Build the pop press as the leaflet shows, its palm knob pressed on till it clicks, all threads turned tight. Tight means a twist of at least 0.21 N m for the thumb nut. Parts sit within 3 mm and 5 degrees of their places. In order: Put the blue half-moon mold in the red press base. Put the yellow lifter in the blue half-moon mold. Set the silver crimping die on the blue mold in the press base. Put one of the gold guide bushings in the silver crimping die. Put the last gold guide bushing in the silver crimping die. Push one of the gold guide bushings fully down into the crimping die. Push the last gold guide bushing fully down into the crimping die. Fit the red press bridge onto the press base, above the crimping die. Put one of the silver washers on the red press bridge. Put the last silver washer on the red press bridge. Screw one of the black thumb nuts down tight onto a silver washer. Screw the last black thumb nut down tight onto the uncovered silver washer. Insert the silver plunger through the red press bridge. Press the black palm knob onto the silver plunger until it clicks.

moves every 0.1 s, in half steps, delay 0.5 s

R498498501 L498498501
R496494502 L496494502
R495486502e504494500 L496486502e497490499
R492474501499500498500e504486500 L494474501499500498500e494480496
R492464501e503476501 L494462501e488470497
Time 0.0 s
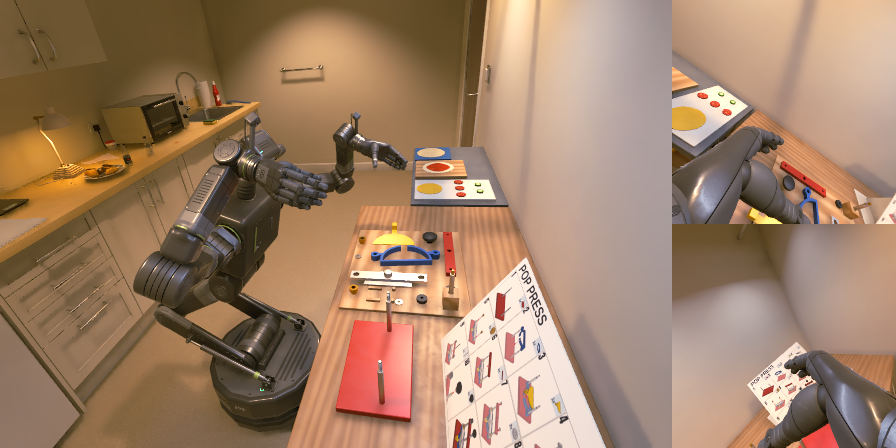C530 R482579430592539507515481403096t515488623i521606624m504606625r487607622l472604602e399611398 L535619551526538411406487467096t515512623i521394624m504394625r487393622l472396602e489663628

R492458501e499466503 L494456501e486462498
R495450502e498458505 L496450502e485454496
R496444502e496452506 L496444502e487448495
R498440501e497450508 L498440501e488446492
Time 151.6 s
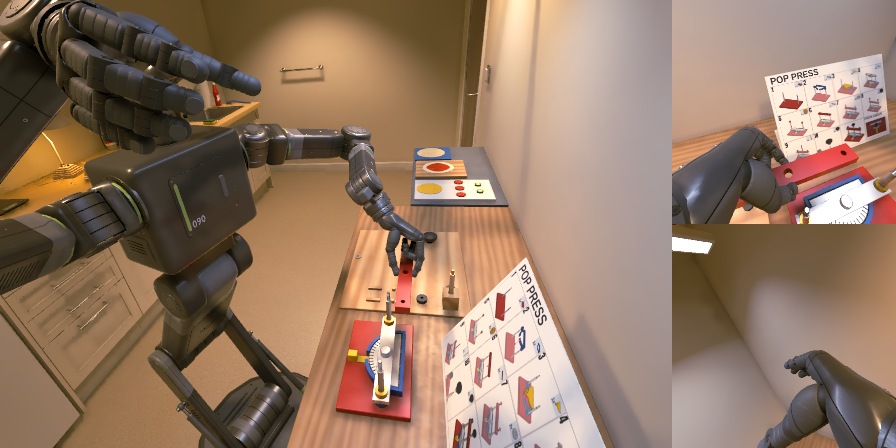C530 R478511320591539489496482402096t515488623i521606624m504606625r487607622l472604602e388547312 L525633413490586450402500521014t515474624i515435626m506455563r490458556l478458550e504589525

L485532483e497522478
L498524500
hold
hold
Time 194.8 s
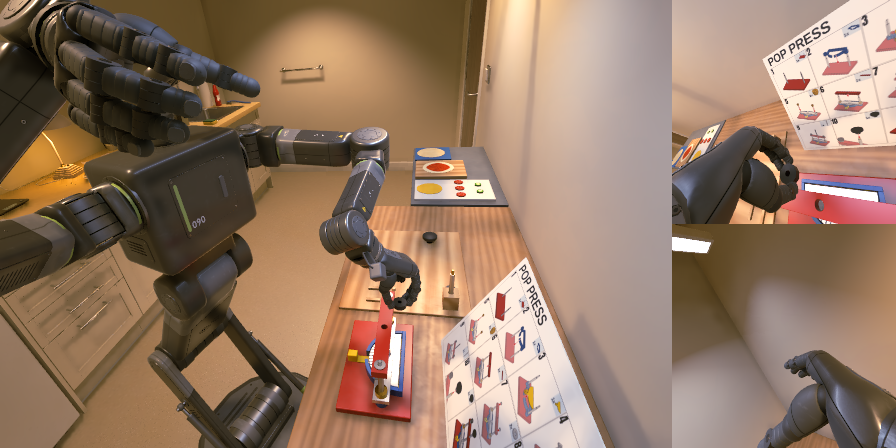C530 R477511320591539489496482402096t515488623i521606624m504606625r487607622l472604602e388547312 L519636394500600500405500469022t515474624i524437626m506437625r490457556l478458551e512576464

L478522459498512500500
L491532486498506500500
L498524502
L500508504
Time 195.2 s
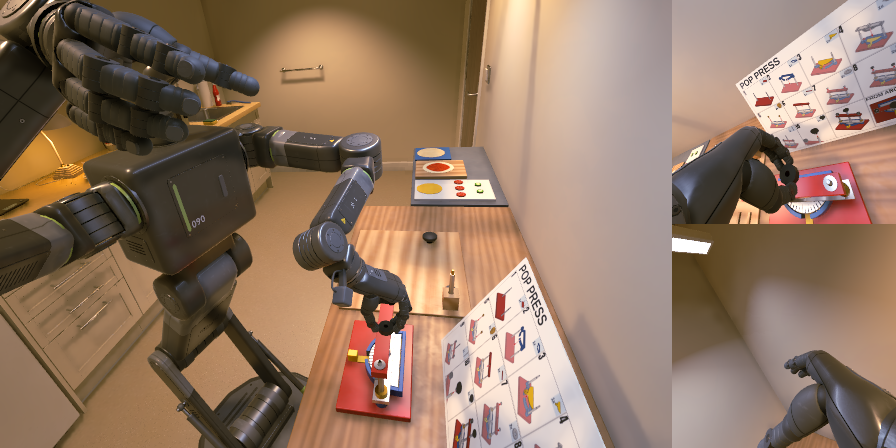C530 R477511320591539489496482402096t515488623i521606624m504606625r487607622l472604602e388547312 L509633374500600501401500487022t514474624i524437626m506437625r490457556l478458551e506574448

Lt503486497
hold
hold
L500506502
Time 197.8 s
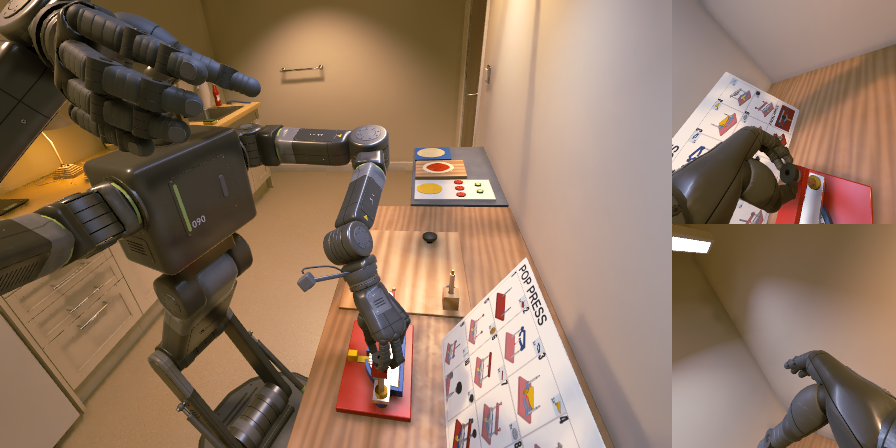C530 R478511320591539489496482402096t515488623i521606624m504606625r487607622l472604602e388547312 L505642366500600501456499590022t515473624i524436626m506436625r490457556l478458551e512573463

L500492506
hold
hold
Lt501489498i498511497m500507498
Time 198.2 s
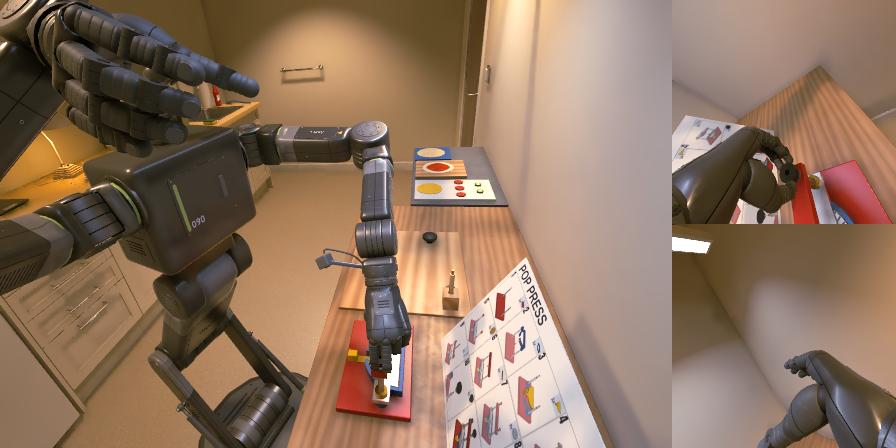C530 R477511319591539489496482402096t515488623i521606624m504606625r487607622l472604602e388547312 L505642366501600500505500600022t514473624i524436626m506436625r490457556l478458551e513573466

hold
L498496504t501494499i499506499m500504499
L498500504t500500499i500501500m500500499
L496504504500496500500t500501500i500499500m500499500
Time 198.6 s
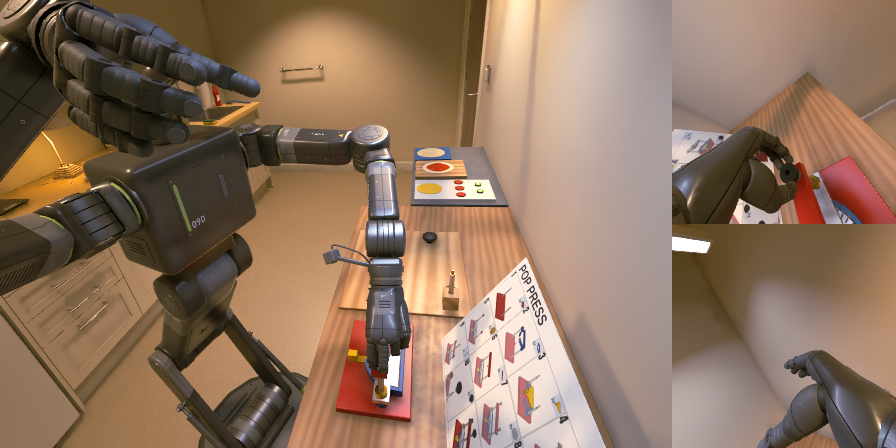C530 R478511319591539489496482402096t515488623i521606624m504606625r487607622l472604602e388547312 L505642366500600500513500599022t514473624i525436626m506436625r490457556l478458551e513575466

L496502504500490502500t500501500i500498500m500498500e500492498
L498502504502476502500t500502500m500498500
L498500504502456500500t500503500i500497500m500498500e500490498
Re496494500 L498498502500440500500t500507500i499491499m500492499r500502504l500501503e500512500
L498498502500426500500t500504500i499493499m500492499r500501503e498544502
L500496502500414500500m500495499r500502507l501502506e493548486
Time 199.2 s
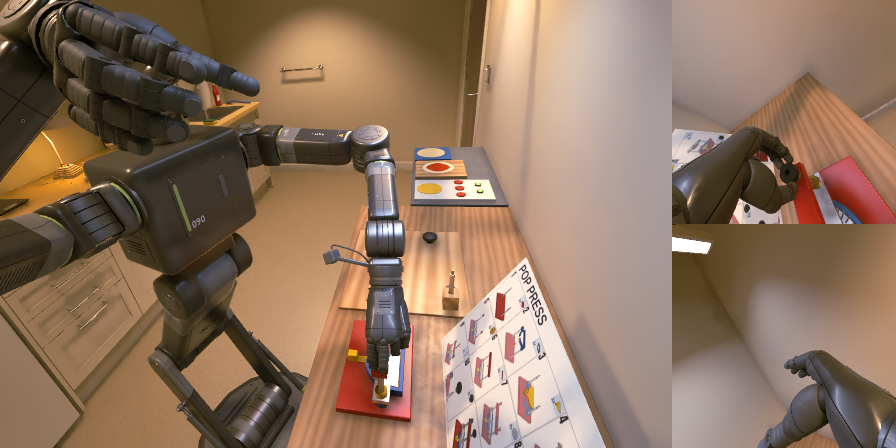C530 R477511320591539489496482402096t515488623i521606624m504606625r487607622l472604602e388547312 L505642366500600500512500599025t515474624i525434626m506434626r490457556l478458551e513575466

L500498502500404498500m501500500r500500504l501501504
L502496500498402498500t501501500i500501500r500500504l500500503
L500496500498424498500m500501500r500500502l500500502
L500496502500460498500r500500502
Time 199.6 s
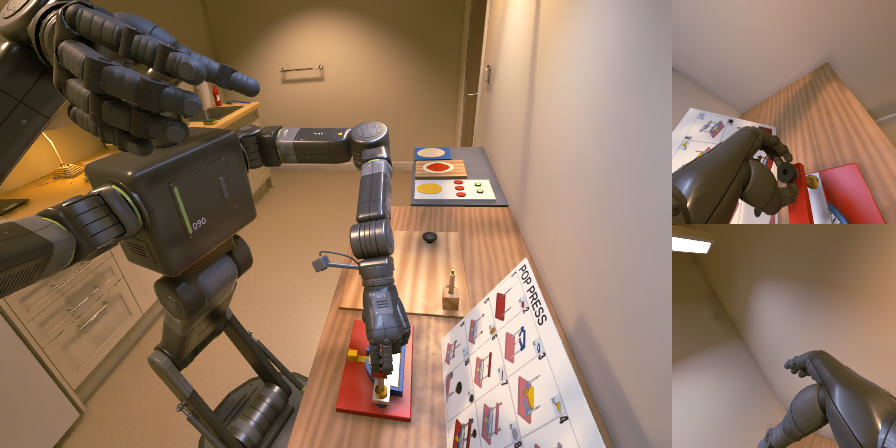C530 R477511320591539489496482402096t515488623i521606624m504606625r487607622l472604602e388547312 L505643367500600501487499599033t514477624i524430626m506430626r490457557l478459551e513574466

hold
Lr500501501l500500501
Lr500501501
hold
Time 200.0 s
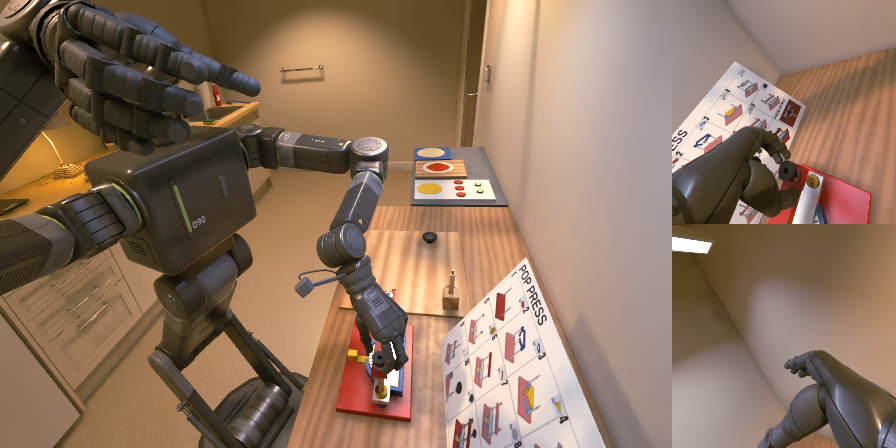C530 R478511320591539489496482402096t515488623i521606624m504606625r487607622l472604602e387547312 L505643366500600500432500573039t515480624i524426625m507426625r490458563l479460557e511582460

hold
L508500512r500500501
L521500531
L520500541
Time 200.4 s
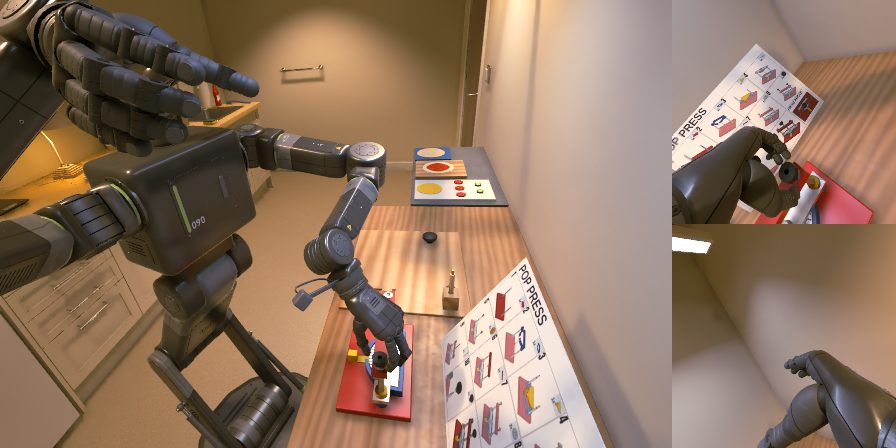C530 R477511320591539489496482402096t515488623i521606624m504606625r487607622l472604602e388547312 L505643366500600500420500560039t515480624i524426626m506426625r490459565l478461559e509582457

L501498534
L478498509e500496500
L465498479e489496468
L460498456500500500500e480500445
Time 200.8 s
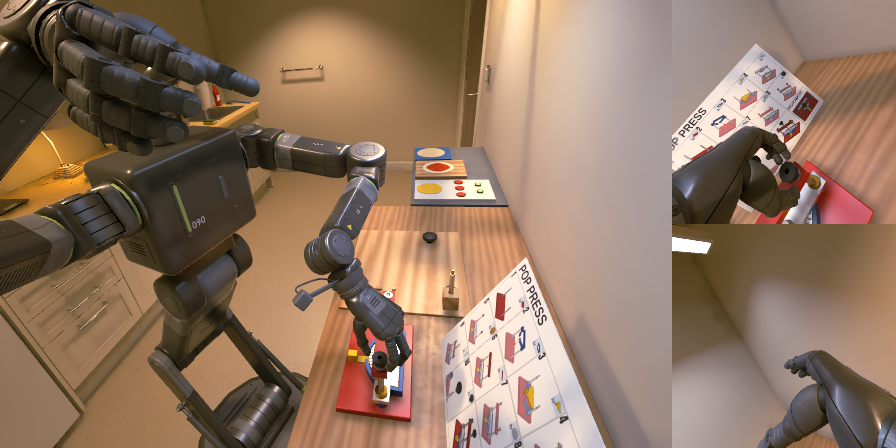C530 R477511320591539489496482402096t515488623i521606624m504606625r487607622l472604602e387547312 L505643367500600500420500560039t515480624i524427626m506426625r490460566l478461559e509582457

L452498446e476504441
L476498451
L514498459m501504500
L545498484
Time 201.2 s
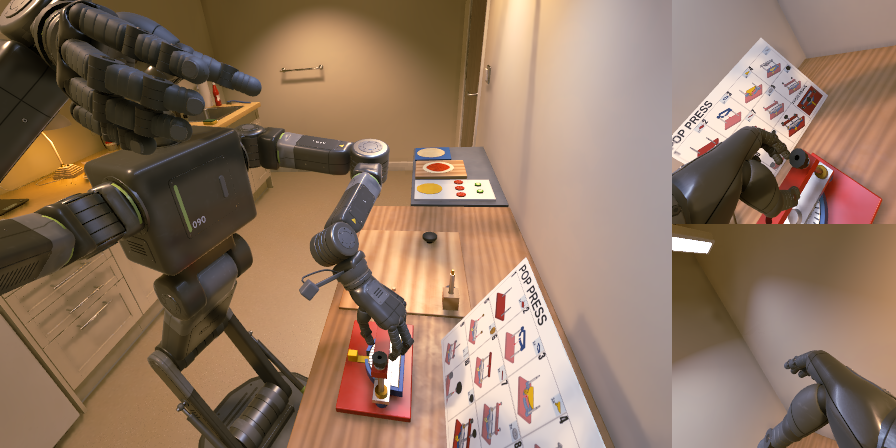C530 R478511320591539489496481402096t515488623i521606624m504606625r487607622l472604602e387547312 L507643372500600500420500560039t515480624i524426626m506426625r490460566l478461559e511583463

L545498516
L538498540
L534496547
L518498551t494496500e518490545
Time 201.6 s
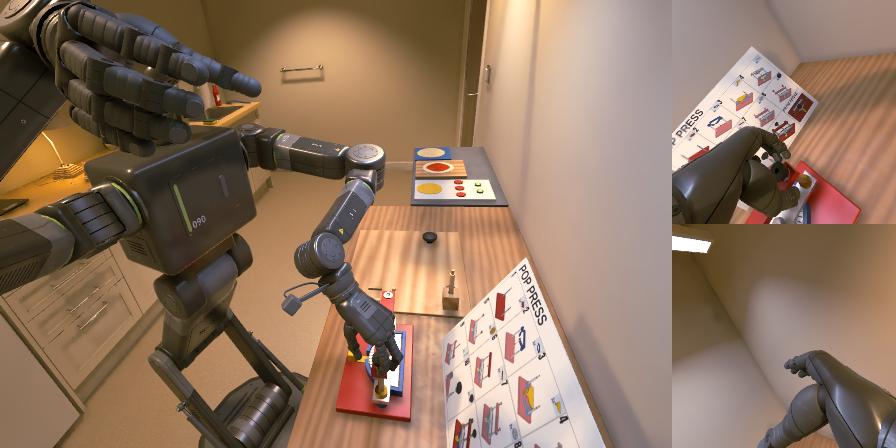C530 R478511319591539489496482402096t515488623i521606624m504606625r487607622l472604602e387547312 L500643363500600500420500560040t515480624i524426626m506424625r490460566l478461559e507582453

L488498552t494493500
L459498528t498497500
L454498490
L456498460t501501500
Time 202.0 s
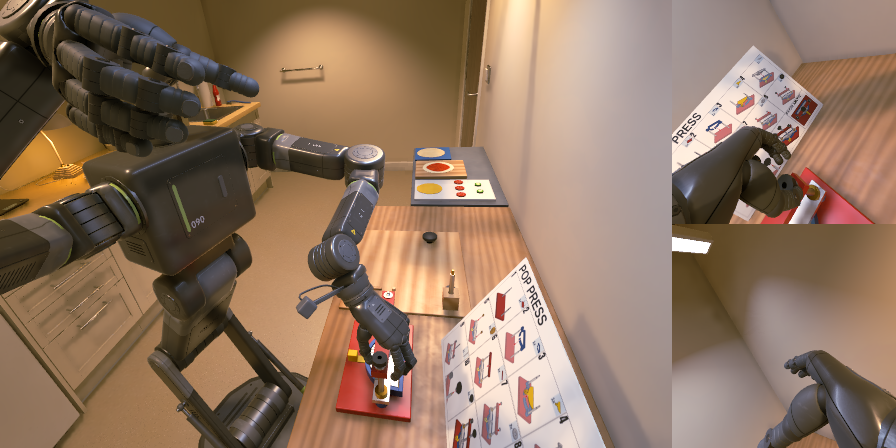C530 R477511320591539489496482402096t515488623i521606624m504606625r487607622l472604602e387547312 L507643363500600500421500561042t520484624i524426626m506426625r490460566l478461559e508583455

L454498448
L478498453i500505499
L514498459
L545496486i500499500m500502499
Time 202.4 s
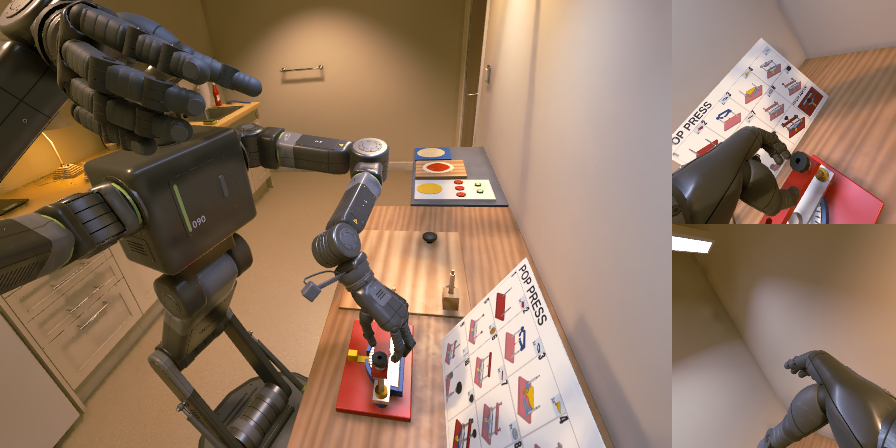C530 R478511320591539489496482402096t515488623i521606624m504606625r487607622l472604602e387547312 L507643372500600500420500560038t514480625i524426626m506426625r490460566l478461559e511582462

L545498516i500499501e511492522
L538498540i500499500
L536498547
L518498551t494496499
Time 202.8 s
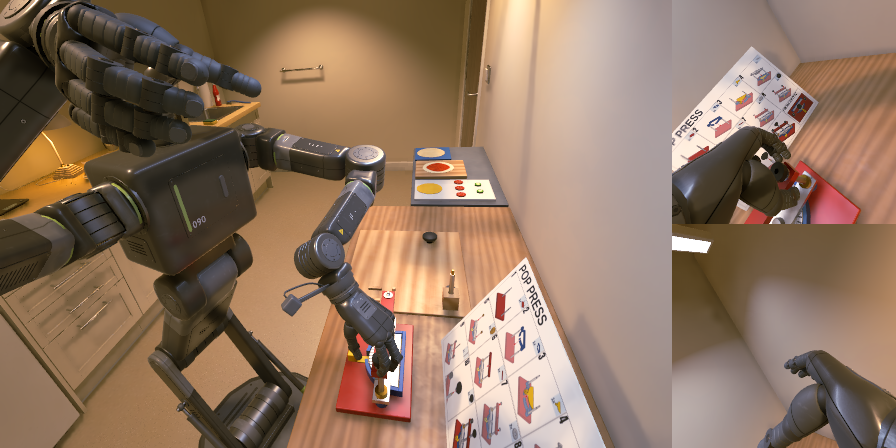C530 R478511319591539489496482402096t515488623i521606624m504606625r487607622l472604602e387547312 L500643363500600500420500560040t515480625i524426625m506425626r490460566l478461559e507583453

L486500551t495493499
L459500526
L454498490t501499500
L456496460e482498449
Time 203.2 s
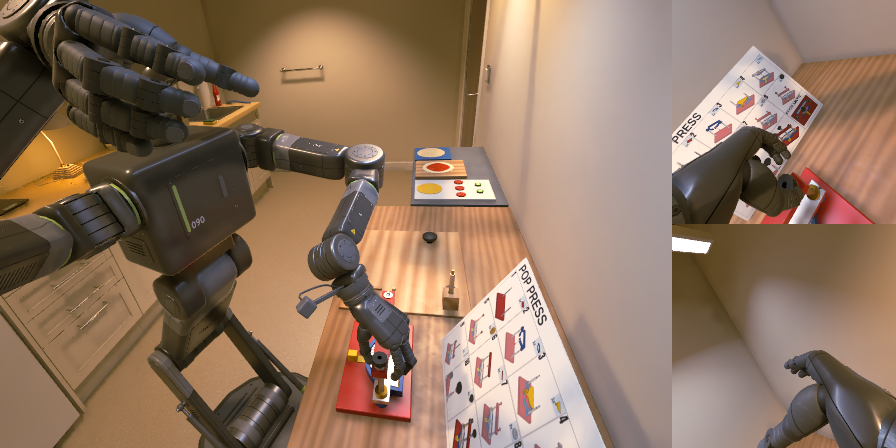C530 R477511320591539489496482402096t515488623i521606624m504606625r487607622l472604602e388547312 L507643363500600500421500561043t520484625i524426626m506427625r490460566l478461559e508582455

L454498448t501501500e476498439
L478498453i500505500
L516498459i500502500
L545496486m500502500
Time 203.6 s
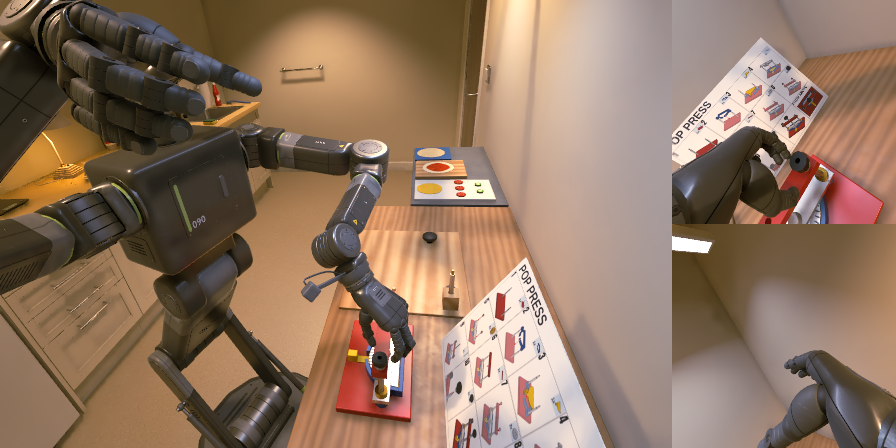C530 R478511320591539489496482402096t515488623i521606624m504606625r487607622l472604602e387547312 L507643372500600500420500560039t514480624i524426625m506427625r490460566l478461559e511583462

L545498516
L538498540
L534498547t498499500
L518498551t494496500e516494541
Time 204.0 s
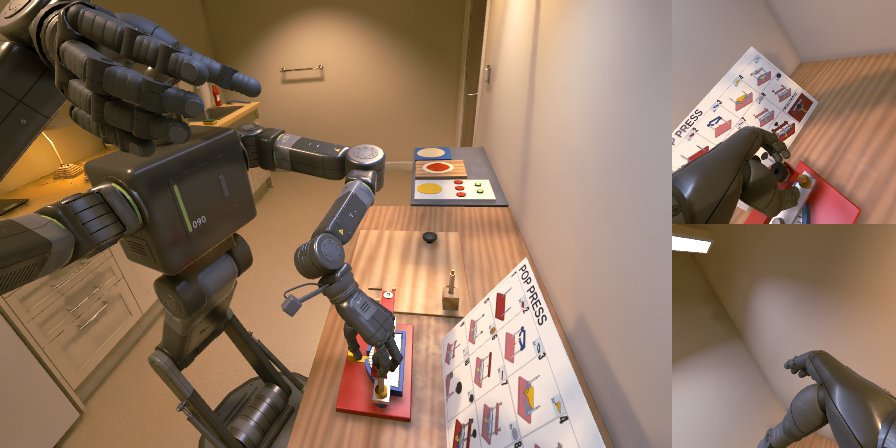C530 R478512319591539489496482402096t515488623i521606624m504606625r487607622l472604602e387547312 L500643363500600500420500560040t515480624i524426625m506425625r490460566l478461559e507583453

L486498551t495493500e515492539
L461498528t499497500
L454500490
L456498460t501501500
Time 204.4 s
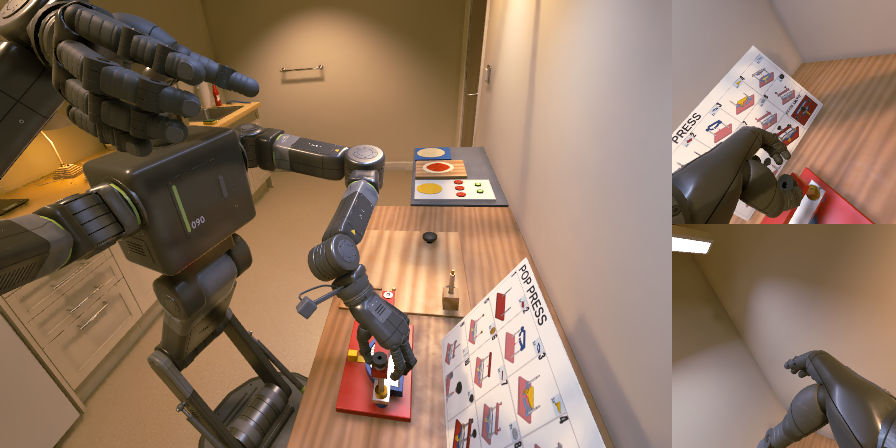C530 R477511320591539489496482402096t515488623i521606624m504606625r487607622l472604602e388547312 L507643363500600500421500561043t520484625i524427625m506426625r490460566l478461559e508583455

L454498448
L478498451
L514498459e485498467
L545498484e498494494
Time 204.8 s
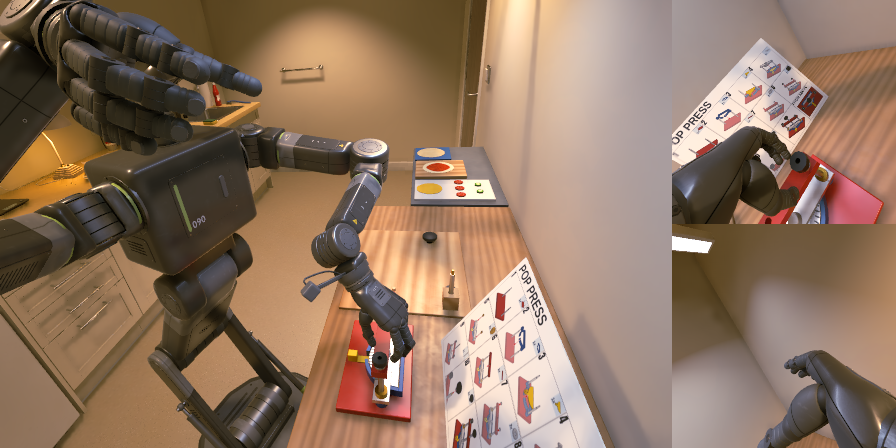C530 R478511320591539489496482402096t515488623i521606624m504606625r487607622l472604602e387547312 L507643372500600500420500560038t514480625i524427625m506427625r490460566l478461559e511582462

L545498516e511492522
L538498540
L534496547t498499500
L518498551t494496499
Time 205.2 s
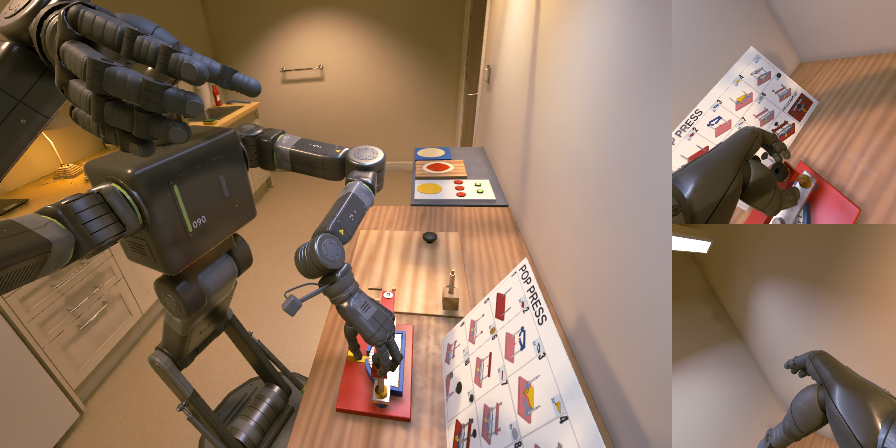C530 R478511319591539489496482402096t515488623i521606624m504606625r487607622l472604602e387547312 L500643363500600500420500560040t515480625i524426625m506424626r490460566l478461559e507584453

L486498551t494492499
L459500528t498497499
L454498492t500499500
L458498460t501501500
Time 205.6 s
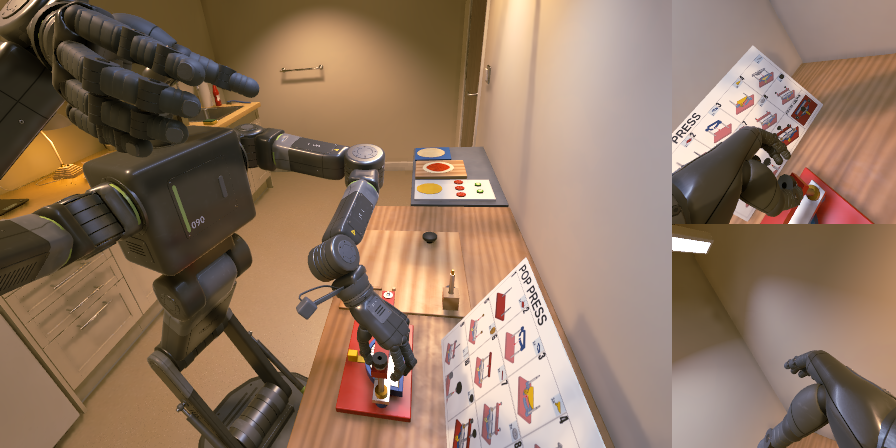C530 R477511320591539489496482402096t515488623i521606624m504606625r487607622l472604602e388547312 L507643363500600500421500561043t520484625i524427625m506426625r490460566l478461559e508583455

L454498448e476498439
L476498451
L514498459
L543498484
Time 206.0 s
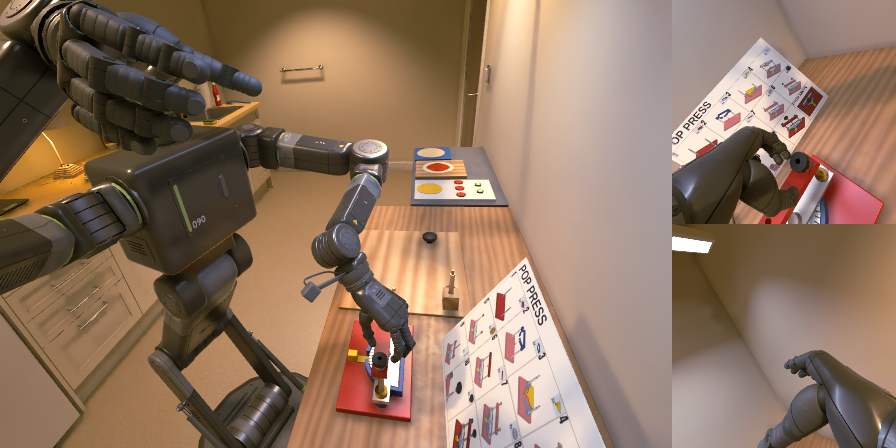C530 R478511320591539489496482402096t515488623i521606624m504606625r487607622l472604602e387547312 L507643372500600500420500560038t514479624i524427625m506426625r490460566l478461559e511583462

L545498516
L538498540
L536498547
L518498551t495496500
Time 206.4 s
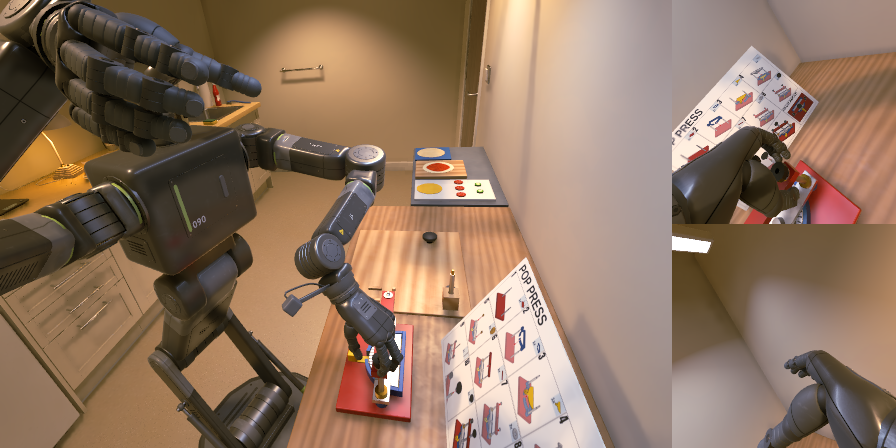C530 R478511319591539489496482402096t515488623i521606624m504606625r487607622l472604602e387547312 L500643363500600500420500560040t514480624i524426625m506424626r490460566l478461559e507583453

L488498552t495493500e515494539
L459498526t499497500
L454496490
L456498460
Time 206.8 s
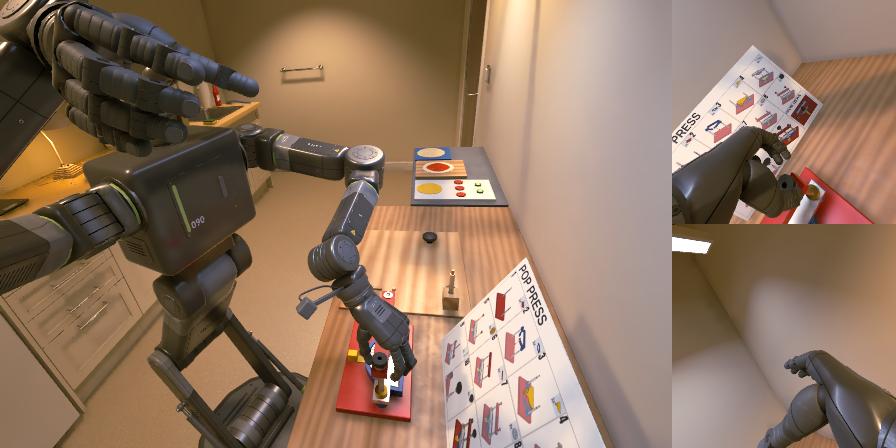C530 R477511320591539489496482402096t515488623i521606624m504606625r487607622l472604602e388547312 L507643363500600500421500561043t520484625i524427625m506426625r490460566l478461559e508583455

L454498450t501501500
L478498453
L514498459
L545498484e498494494
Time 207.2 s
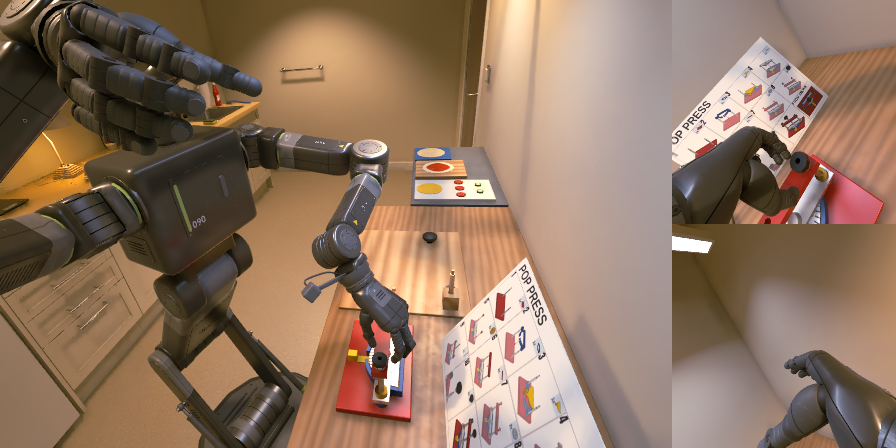C530 R478511320591539489496482402096t515488623i521606624m504606625r487607622l472604602e387547312 L507644372500600500420500560038t514480624i524427625m506426625r490460566l478461559e511583462

L545498516
L538498540
L534498547
L522498543t494496499
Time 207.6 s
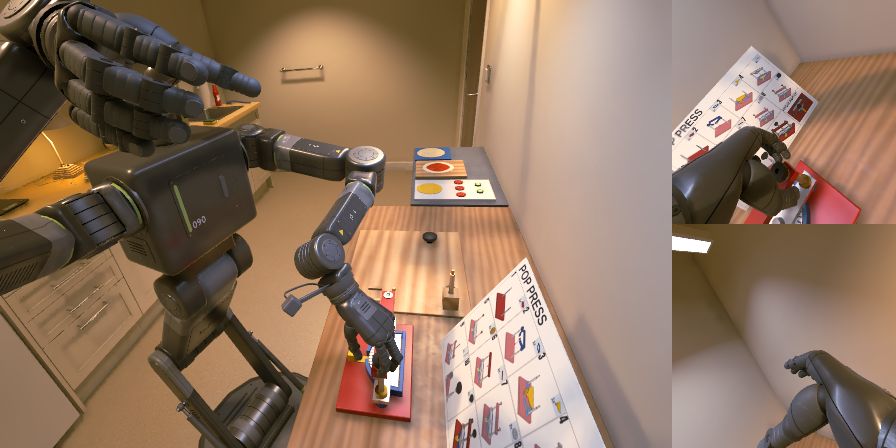C530 R478511319591539489496482402096t515488623i521606624m504606625r487607622l472604602e387547312 L500643363500600500420500560040t515480624i524426625m506424626r490460566l478461559e507584453

L495498530t494493499
L472498509t498497500
L466498487t500499500
L475498481
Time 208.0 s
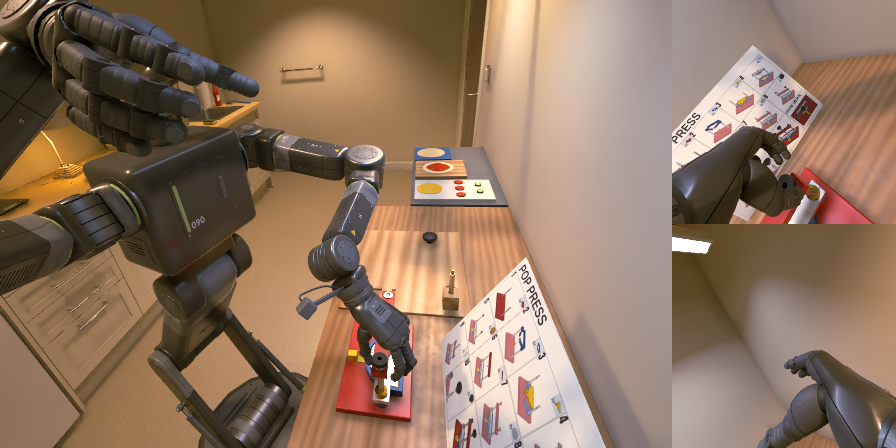C530 R477511320591539489496482402096t515488623i521606624m504606625r487607622l472604602e388547312 L507643363500600500420500561043t520484625i524427625m506426625r490460566l478461559e508583455

L486498487
Lt501501500
hold
hold
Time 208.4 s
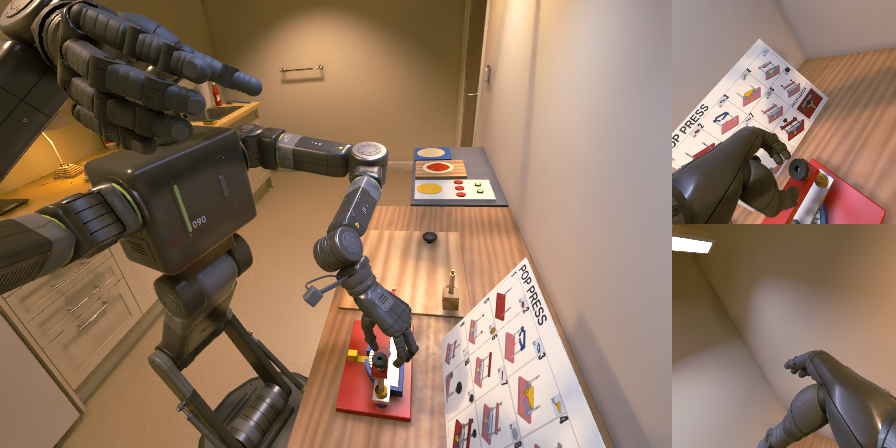C530 R478511320591539489496482402096t515488623i521606624m504606625r487607622l472604602e387547312 L508644369500600500420500560038t514480624i524427625m506426625r490460566l478461559e510584460

hold
L500498506e502492502
L513498521
L524498539
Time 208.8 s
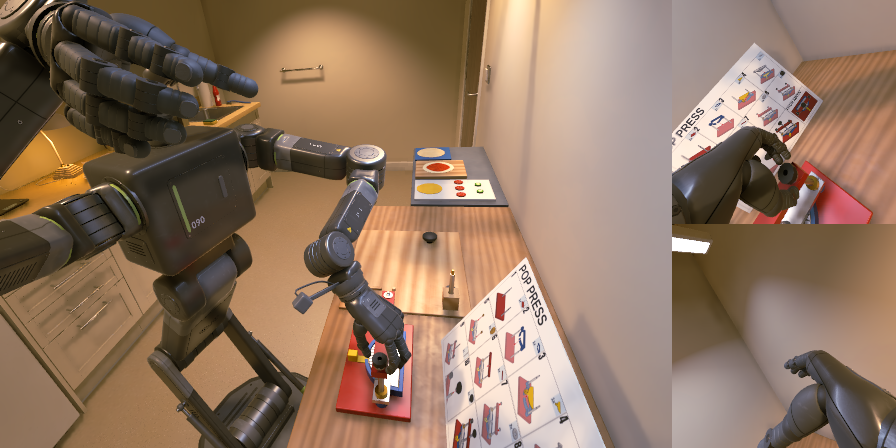C530 R477511319591539489496482402096t515488623i521606624m504606625r487607622l472604602e387547312 L505644366500600500420500560038t514480624i524427625m506426625r490460566l478461559e509584457

L514498541
L493498528
L472498495
L463498469
